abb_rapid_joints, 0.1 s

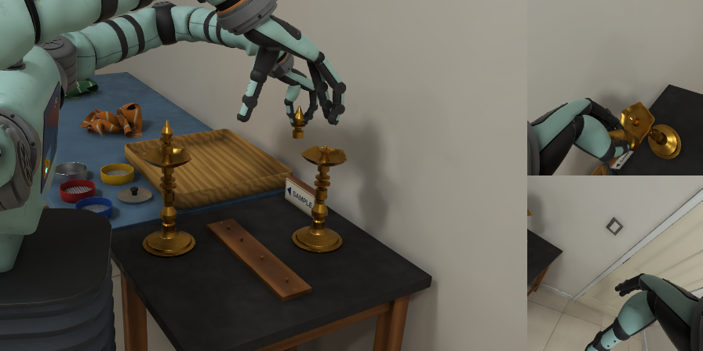R joints 17 127 21 107 141 -86 58, 417 -335 489, 0 0 -100, 100 0 0, 81, tips 13 -10 103, 18 89 104, 3 90 105. L joints 92 65 -69 103 95 -100 106, 573 209 298, -1 -1 -100, -96 -27 1, 14, tips 13 -23 104, 18 -49 104, 4 -50 105. Torso joints 235. Base. Camera 263 -981 701, 18 90 -40, 98 -18 5
T_ROB_R: MoveAbsJ [17.4,126.7,21.1,107.1,140.5,-85.7,57.8], vmax, fine, tool0;
T_ROB_R: g_MoveTo 80.6;
T_ROB_R: Set_thumb [12.6,-10.4,103.3];
T_ROB_R: Set_index [17.8,89.0,104.3];
T_ROB_R: Set_middle [3.4,89.6,105.3];
T_ROB_L: MoveAbsJ [92.2,65.5,-68.7,103.4,95.4,-99.9,106.4], vmax, fine, tool0;
T_ROB_L: g_MoveTo 13.5;
T_ROB_L: Set_thumb [12.9,-23.4,103.9];
T_ROB_L: Set_index [18.0,-48.6,104.4];
T_ROB_L: Set_middle [3.7,-50.5,104.7];
Set_torso [234.9];
Set_base [0.0,0.0,0.0];

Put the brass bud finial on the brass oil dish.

T_ROB_R: MoveAbsJ [17.7,126.5,21.0,107.2,140.6,-85.9,57.9], vmax, fine, tool0;
T_ROB_R: Set_thumb [12.6,-10.3,103.3];
T_ROB_L: MoveAbsJ [92.1,60.1,-68.2,92.5,92.7,-97.6,100.1], vmax, fine, tool0;
T_ROB_L: g_MoveTo 0.0;
T_ROB_L: Set_thumb [14.1,-36.9,100.1];
T_ROB_L: Set_index [16.9,-41.1,101.6];
T_ROB_L: Set_middle [3.9,-44.6,102.0];
